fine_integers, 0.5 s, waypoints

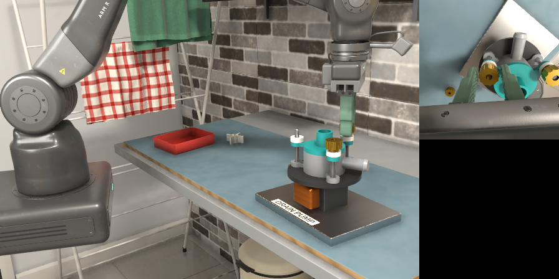R 623 -171 167, 0 0 -100, -52 -86 0, 33. Camera 257 -953 408, 13 95 -29, 99 -16 -6
62333,-17125,16693,30238,-8444,-4,3307

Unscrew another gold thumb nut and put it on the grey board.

62301,-17114,16693,21442,-22946,4,3307
